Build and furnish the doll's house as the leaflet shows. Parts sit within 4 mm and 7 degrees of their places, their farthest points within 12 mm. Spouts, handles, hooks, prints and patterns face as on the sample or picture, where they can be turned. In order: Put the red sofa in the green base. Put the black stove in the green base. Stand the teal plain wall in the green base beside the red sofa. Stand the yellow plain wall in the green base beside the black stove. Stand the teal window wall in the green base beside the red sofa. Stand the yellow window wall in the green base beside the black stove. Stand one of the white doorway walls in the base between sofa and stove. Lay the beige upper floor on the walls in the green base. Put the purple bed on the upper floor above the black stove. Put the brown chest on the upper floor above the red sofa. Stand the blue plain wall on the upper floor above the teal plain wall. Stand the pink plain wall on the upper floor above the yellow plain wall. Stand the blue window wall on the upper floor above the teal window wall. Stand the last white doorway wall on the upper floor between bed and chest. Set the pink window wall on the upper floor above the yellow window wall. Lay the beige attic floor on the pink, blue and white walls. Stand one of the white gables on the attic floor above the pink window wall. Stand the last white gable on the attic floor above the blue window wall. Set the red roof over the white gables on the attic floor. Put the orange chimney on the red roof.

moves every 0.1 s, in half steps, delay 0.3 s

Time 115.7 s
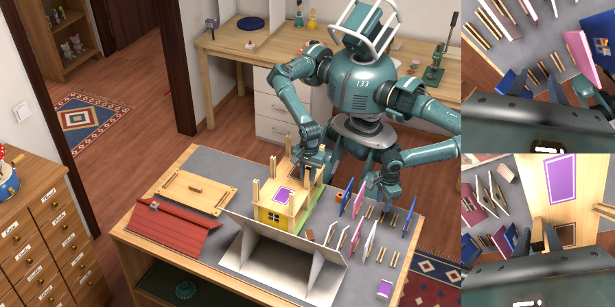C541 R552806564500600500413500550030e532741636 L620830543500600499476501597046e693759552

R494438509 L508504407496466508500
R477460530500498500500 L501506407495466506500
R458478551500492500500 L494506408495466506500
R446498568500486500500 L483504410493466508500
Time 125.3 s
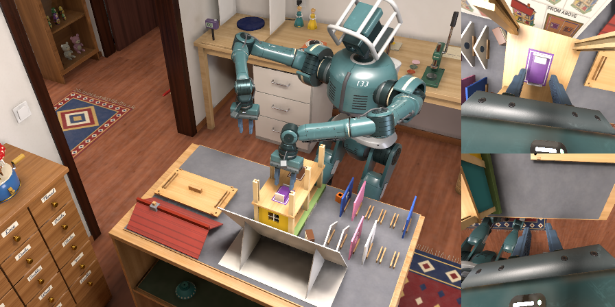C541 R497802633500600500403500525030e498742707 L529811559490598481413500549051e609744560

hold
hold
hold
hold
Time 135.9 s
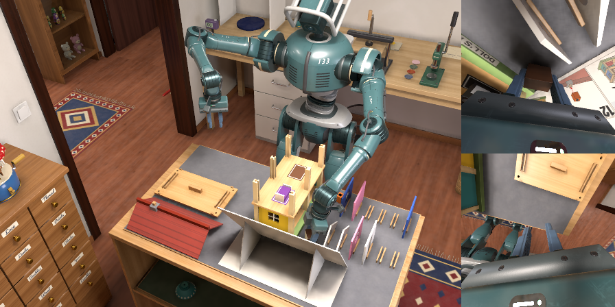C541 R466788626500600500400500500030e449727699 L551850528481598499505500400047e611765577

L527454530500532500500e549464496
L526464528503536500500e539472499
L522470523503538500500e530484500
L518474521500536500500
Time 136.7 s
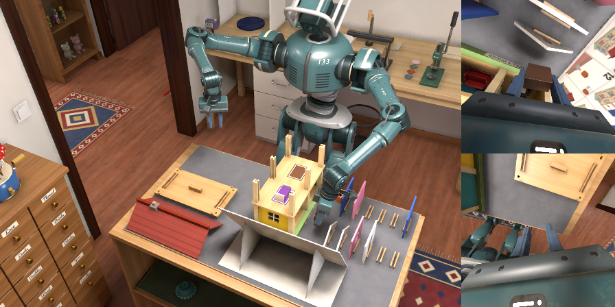C541 R466788626500600500400500500030e449728699 L560832538481598506465500406047e627752575

L516482515500536500500
L518482517500536500500
L516482518500536500500
L516482518502536499500
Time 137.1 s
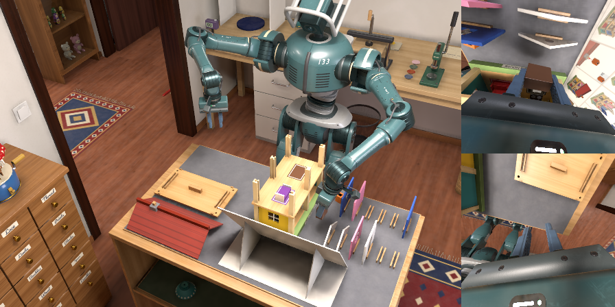C541 R466788626500600500400500500030e449728699 L563828541484598512440500420047e630750576

L516482515502538499500
L516482515501538502500
L518482517501536502500
L518482517500536500500
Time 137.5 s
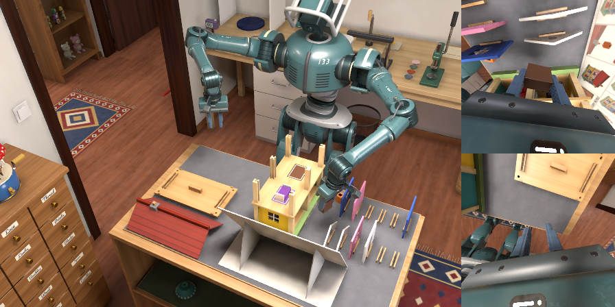C541 R466788626500600500400500500030e449728699 L567824545489598516420501440047e633748576

L515482516500536500500
L515482516500536500500
L516482518500536500500
L516482518500536500500e507482502
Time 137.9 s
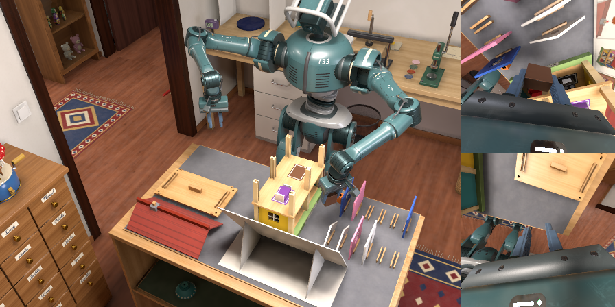C541 R466788626500600500400500500030e449728699 L571820549493598519407500464047e636747577

L514482519502536499500e504484502
L512482519502536499500
L512484519500538500500
L510482520500538500500
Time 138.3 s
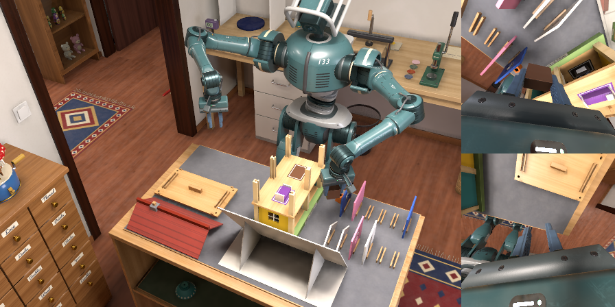C541 R466788626500600500400500500030e449728699 L574816552499598520400501491047e639744577

L510482520500536500500
L507482520500536500500
L506484521500536500500
L504484522500536500500
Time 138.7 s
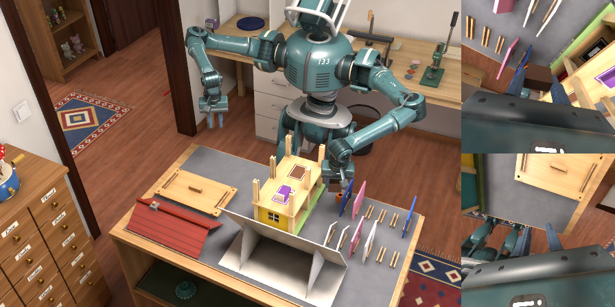C541 R466788626500600500400500500030e449728699 L576812557505598520402501520047e640743578

L502484523500536500500
L500486523500536500500
L497488522502538499500
L492488523502536499500
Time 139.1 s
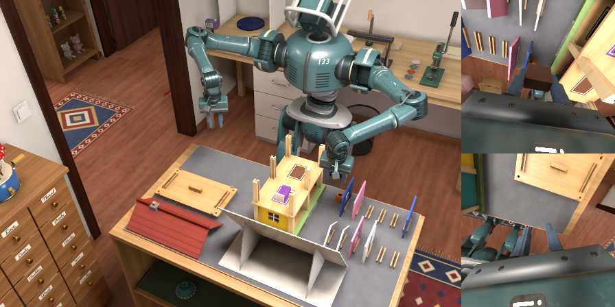C541 R466788626500600500400500500030e449728699 L577809561510598518411501546047e641741578

L490488523500536500500e490486500
L488492521501536502500
L486494521501536502500
L483496520500538500500
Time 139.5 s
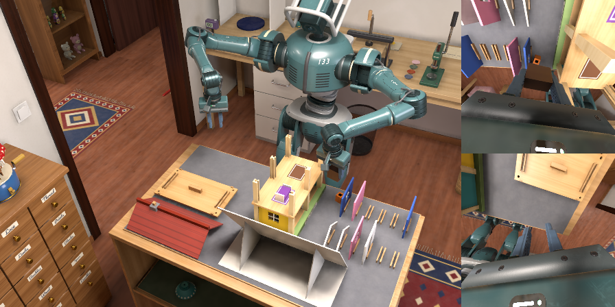C541 R466788626500600500400500500030e449728699 L576806566515598515427501569047e640740578

L482496519500536500500
L482498519500536500500
L480498517500536500500
L479500516500536500500
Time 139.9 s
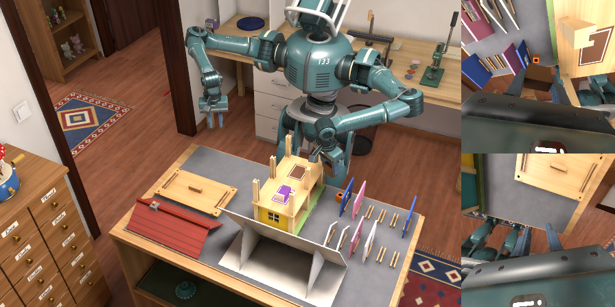C541 R466788626500600500400500500030e449728699 L573805571518598510450500586047e637738578

L476500515500536500500
L476500515500536500500
L475502514501536502500
L477504512501536502500e474494499
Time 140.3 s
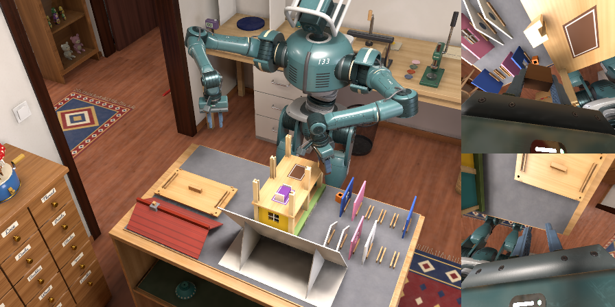C541 R466788626500600500400500500030e449727699 L569804575521598505475500597047e632737577

L477502512500536500500
L474502515498538501500
L470504517498538501500
L467506519500536500500
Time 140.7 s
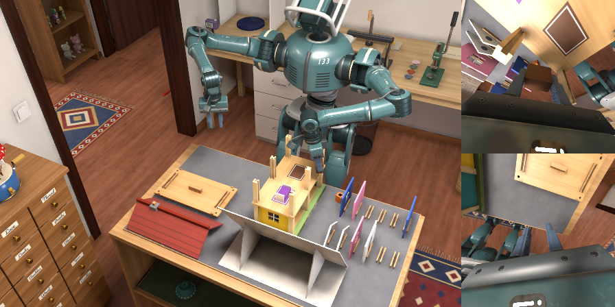C541 R466788626500600500400500500030e449727699 L563805578521598500503500600047e627737577

L464508522500536500500
L460512523500534500500
L458516527500530500500
L461522524501522502500
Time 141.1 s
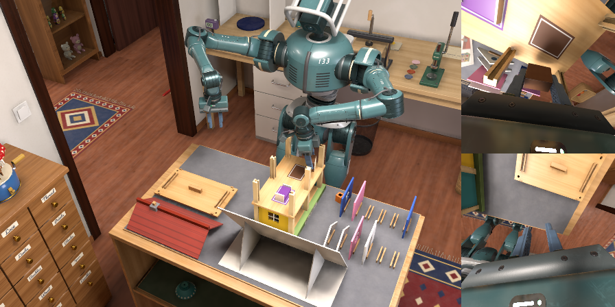C541 R466788626500600500400500500030e449727699 L556806581520598493531500595047e620737577

L469526518501512502500
L483526510500506500500
L492524503
L498514501
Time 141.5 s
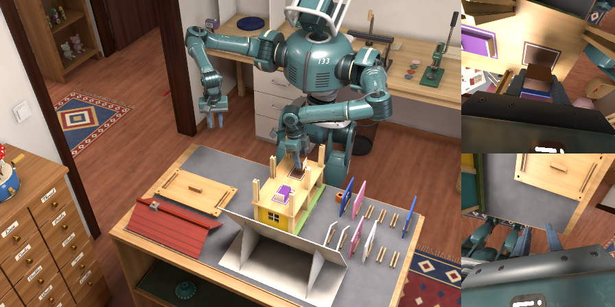C541 R466788627500600500400500500030e449727699 L548810587518598490549500587047e611739577

hold
hold
hold
L500502500
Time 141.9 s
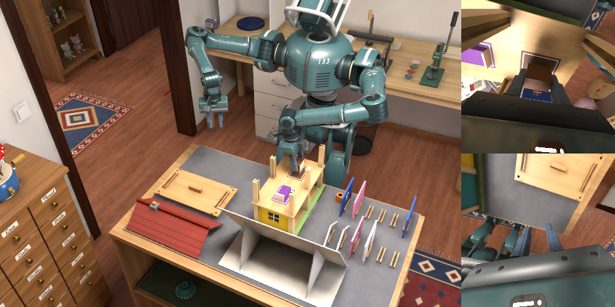C541 R466788626500600500400500500030e449727699 L546814588518598489551500586047e608741577

L500504500
L500506500
L499508498
L499508498
L500508500
L500508500
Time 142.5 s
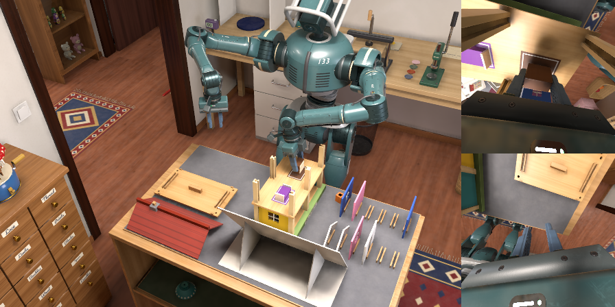C541 R466788626500600500400500500030e449727699 L546815588518598489551500586047e608742577

L498508501
hold
hold
hold
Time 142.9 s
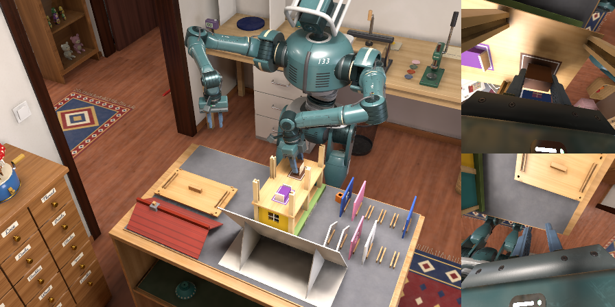C541 R466788626500600500400500500030e449727699 L546817588518598489551500586047e607743577

L500502500500498500513
hold
hold
hold
L500492500
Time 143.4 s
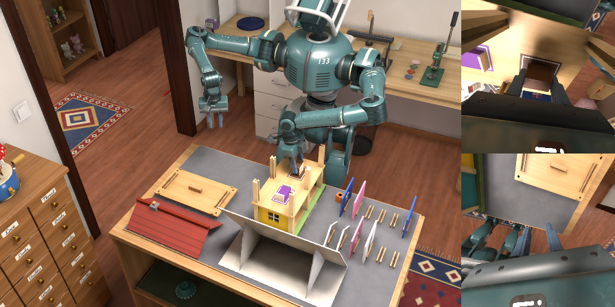C541 R466788627500600500400500500030e449727699 L546817588518598489550500587047e607743577

L497480502
L494458505
L492434506
L506422501500498500464e514456505
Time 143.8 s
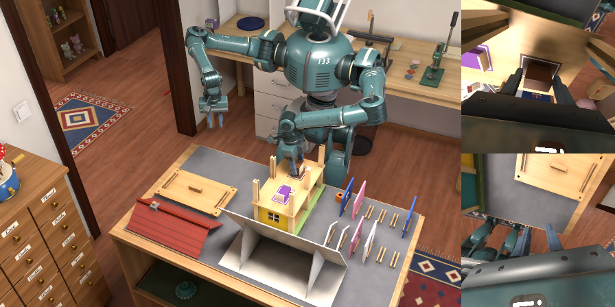C541 R466788626500600500400500500030e449727699 L546817588518598489550500587060e607743577

L532424489501492502500e541456502
L558438474502482503500
L580458463502474503500
L586474461502468503500
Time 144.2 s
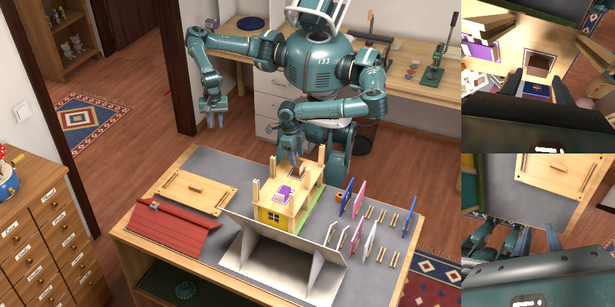C541 R466788627500600500400500500030e449727699 L545804588518598489549500587059e608736578

L580486463502464503500
L574492465501464504500
L572496466500464503500
L572500466500462503500
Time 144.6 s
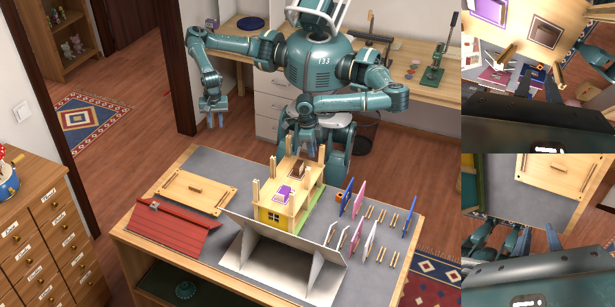C541 R466788626500600500400500500030e449727699 L561794581517598494533500595024e627732578

L574504465501462504500e576510521
L574508465501464504500e574510525
L572510466498464504500
L571514467498464504500
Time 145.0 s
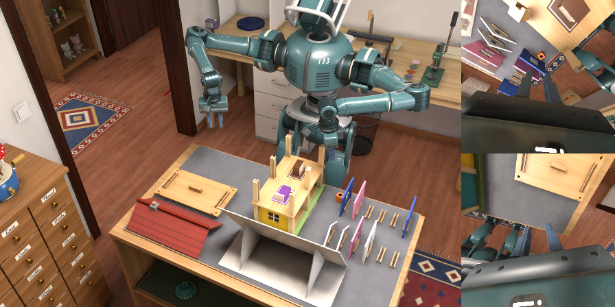C541 R466788627500600500400500500030e449727699 L577793574514599499505501600024e644734580

L571516467498462504500
L571520465498462504500
L569524466500464503500
L569526466498464504500
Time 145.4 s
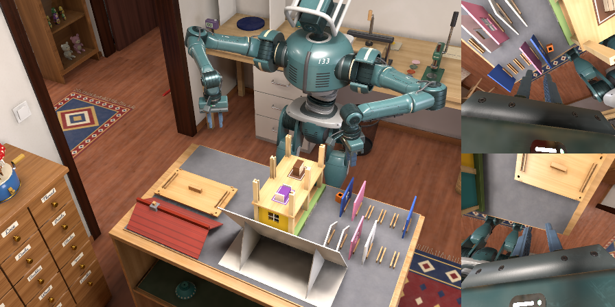C541 R466788627500600500400500500030e449727699 L593795566510599502477501597024e660738586

L568528467498464504500
L568530467497464502500
L568532467497462502500
L567534465495462504500
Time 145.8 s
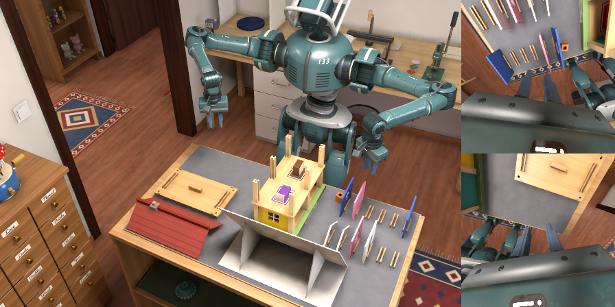C541 R466788626500600500400500500030e449727699 L608800559506600503451500587024e671743593

L569538466495464504500
L573544463497466502500
L579552461497470502500
L573554463496478501500
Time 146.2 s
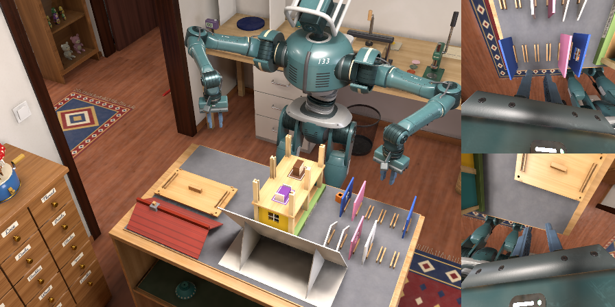C541 R466788626500600500400500500030e449727699 L623807552503600502428501570024e679748600

L557552473497488500500
L537546483500494500500
L516538491
L503524498
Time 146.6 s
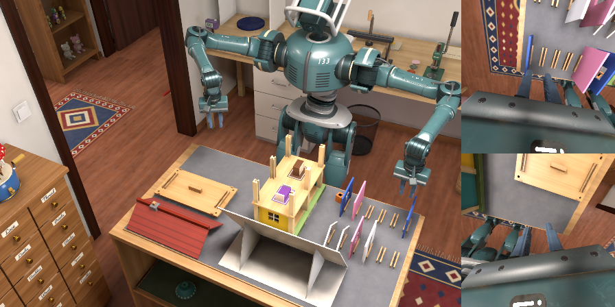C541 R466788626500600500400500500030e449727699 L640818544501600500415501552024e683751604

L500510500
hold
hold
L500512500
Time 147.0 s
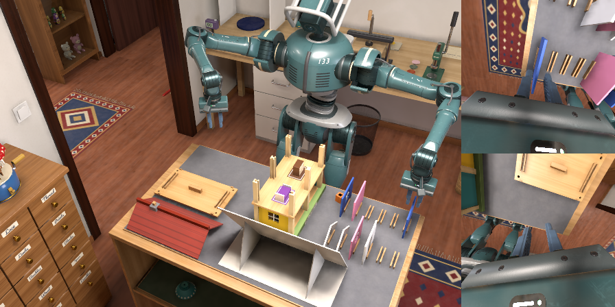C541 R466788626500600500400500500030e449727699 L645826541501600500413501550024e682752604

L500528500
L502542499
L502550499e492500489
L500542500e492500489
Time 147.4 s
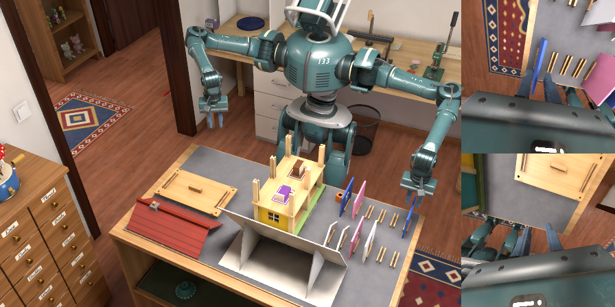C541 R466788627500600500400500500030e449727699 L645827542501600500413501550024e682752604

L500526500e495500494
L500512500e499500496
hold
hold
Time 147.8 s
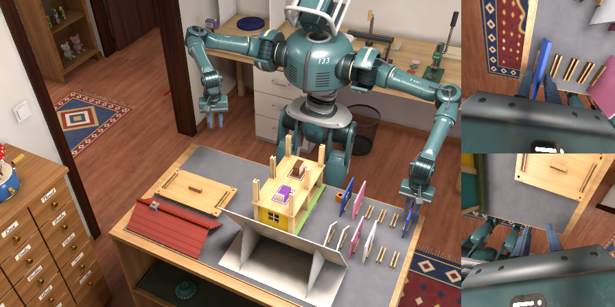C541 R466788626500600500400500500030e449727699 L645837542501600500413501550024e680752601

L500500500499500498476
hold
hold
hold
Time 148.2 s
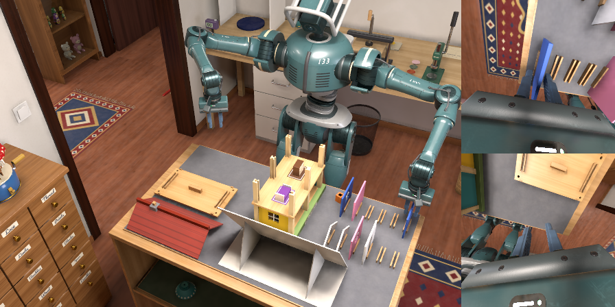C541 R466788626500600500400500500030e449727699 L645838541501600500414501550024e680752601

hold
hold
L500498500
L500488500
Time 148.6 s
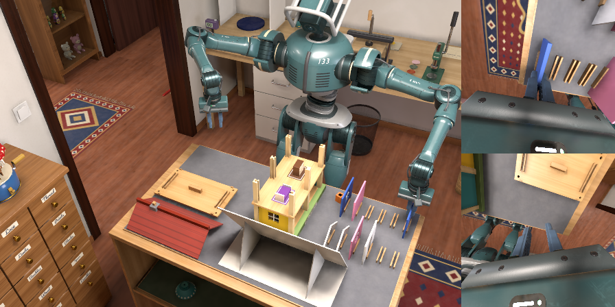C541 R466788627500600500400500500030e449727699 L645838542502600500414502550006e680752601

L498474501
L494458505
L484444509
L468430517
L451422524
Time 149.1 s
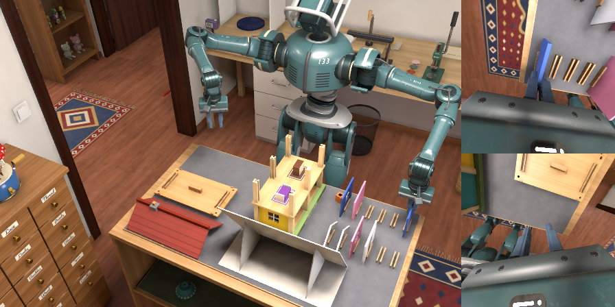C541 R466788626500600500400500500030e449727699 L645835542502600500413502550005e681752602

L441422529
L438424531
L437424532
L435426533
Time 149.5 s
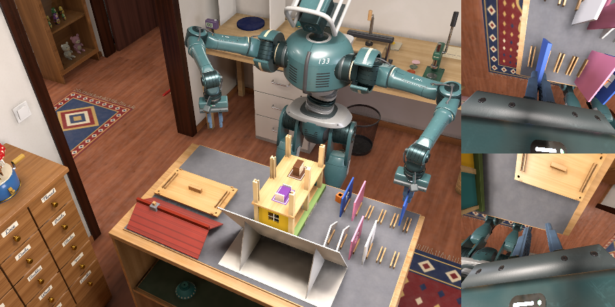C541 R466788626500600500400500500030e449727699 L638821545502600499413502550005e683751604

L435428533501502502500
L432428533e475474476
L432428533e471466474
L432428533
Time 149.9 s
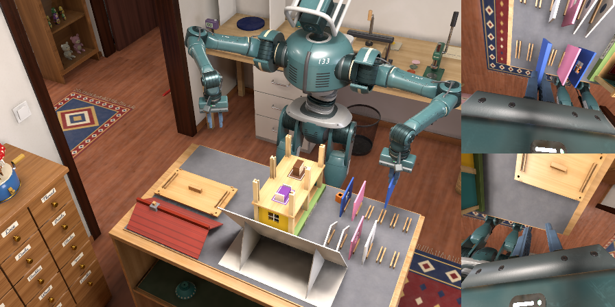C541 R466788626500600500400500500030e449727699 L624804552502600499413502550005e681748602

L429432535
L426436535
L425440536
L421446539
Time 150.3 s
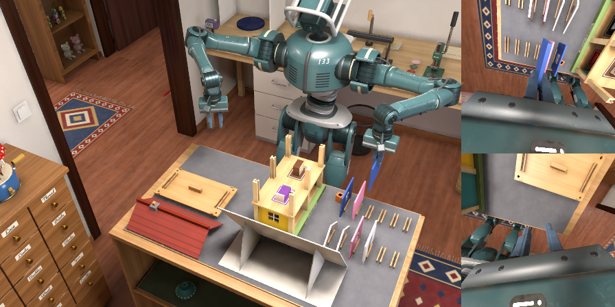C541 R466788626500600500400500500030e449727699 L609788559501600499414501550005e674742596

L417450539
L415454540e432454476
L414462542e428454481
L411470541e422460483
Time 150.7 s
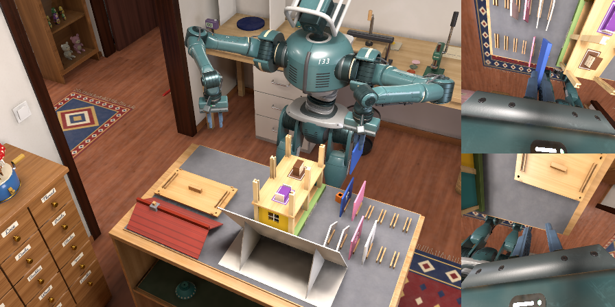C541 R466788626500600500400500500030e449727699 L593775567501600499413501550005e663734590

L409480542e419466485
L408488544
L408496544
L408502544
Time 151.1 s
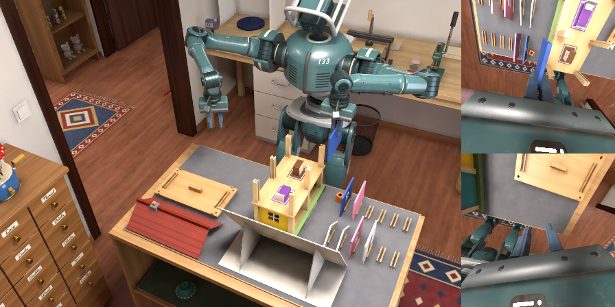C541 R466788627500600500400500500030e449728699 L574767576501600499413501550005e647724585

L405508543
L407512542
L417516539
L426518535e427494512
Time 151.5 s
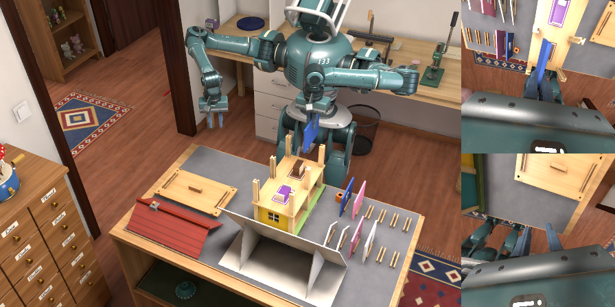C541 R466788626500600500400500500030e449727699 L553765585501600499413501550005e628719583

L445522526
L463524517
L483526508
L494522502
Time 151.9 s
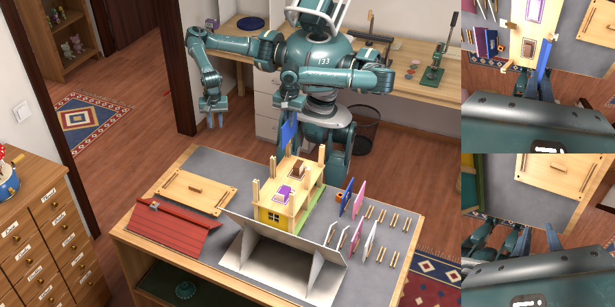C541 R466788626500600500400500500030e449727699 L534769594500600500414501550005e609717584

L500512500
hold
L500500500
hold
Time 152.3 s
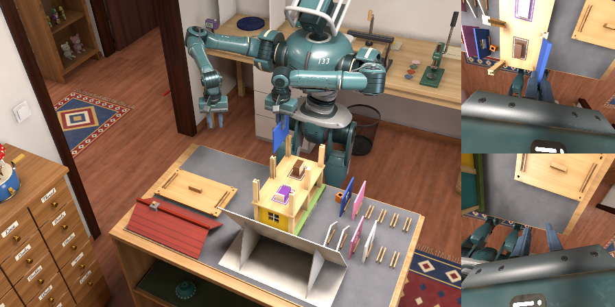C541 R466788626500600500400500500030e449727699 L529774597500600500414500550005e604719585

hold
L500502500
L500504500
L500508500500498500500
L500508500
L500510500
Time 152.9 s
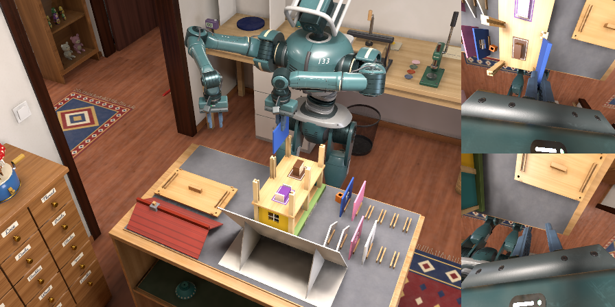C541 R466788626500600500400500500030e449727699 L529775597500600499414500550005e604719584

L502510499
L502510499
L500508500
L499508498
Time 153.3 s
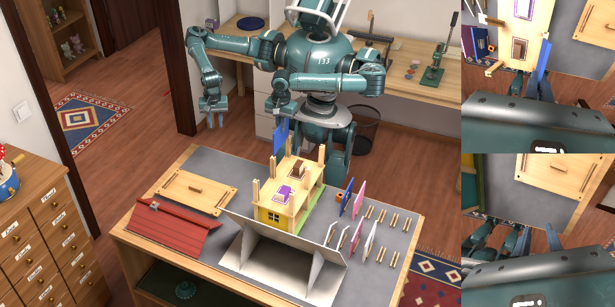C541 R466788626500600500400500500030e449727699 L529777597500600500413500550005e604720584

L499506498
hold
hold
hold
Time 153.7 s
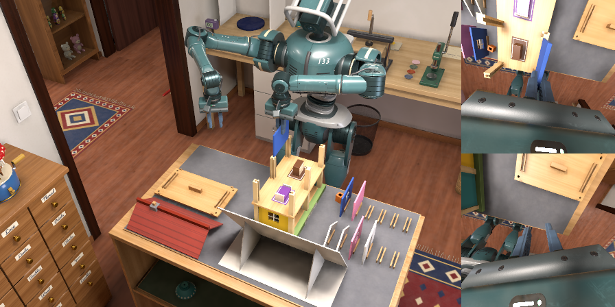C541 R466788626500600500400500500030e449727699 L529779596500600500413500550005e604721584

L500510500
L501522502
L500542500
L500558500
L500568500
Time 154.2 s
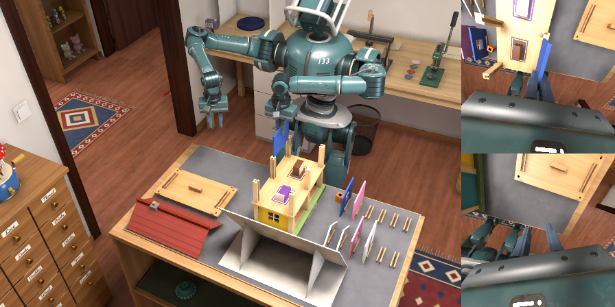C541 R466788627500600500400500500030e449727699 L529780596500600499413500550005e604722584

L500570500
L500564500
L500554500
L500534500
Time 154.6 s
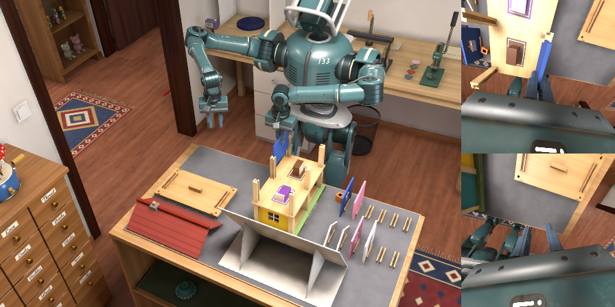C541 R466788626500600500400500500030e449727699 L529793597500600500413500550005e603727582

L500520500
hold
hold
L500500500
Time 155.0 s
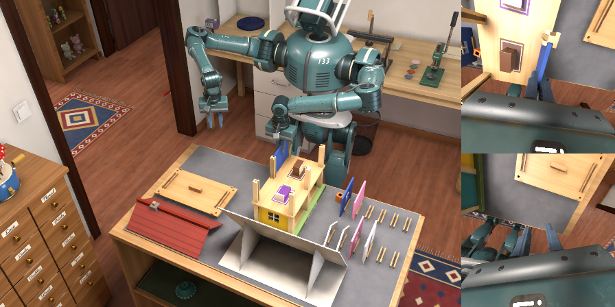C541 R466788626500600500400500500030e449727699 L529803597500600500413500550005e602733580

hold
L500500500500500500519
hold
hold
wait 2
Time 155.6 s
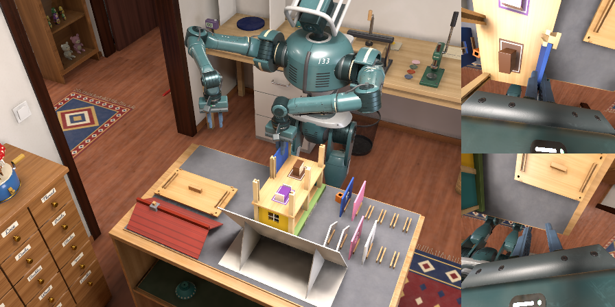C541 R466788626500600500400500500030e449727699 L529804597500600500413500550005e602733580

hold
L500498500
L500488500
L500476500
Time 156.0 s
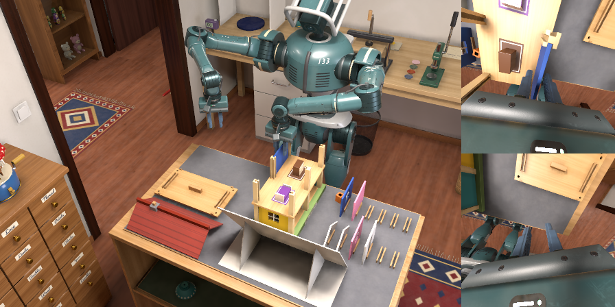C541 R466788626500600500400500500030e449727699 L529804597500600500413500550024e602733580

L500458500
L503444498
L515452494
L534470485e536480498
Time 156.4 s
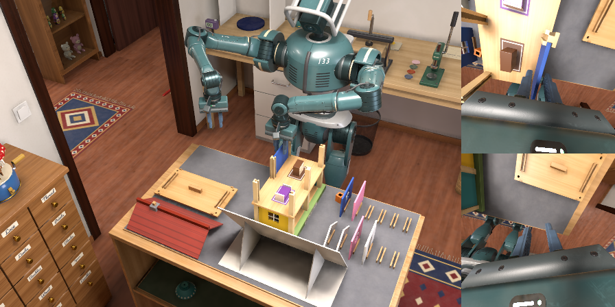C541 R466788626500600500400500500030e449727699 L529801597500600500413500550024e602732581

L556494475e558490491
L575512467
L587526463
L587534463
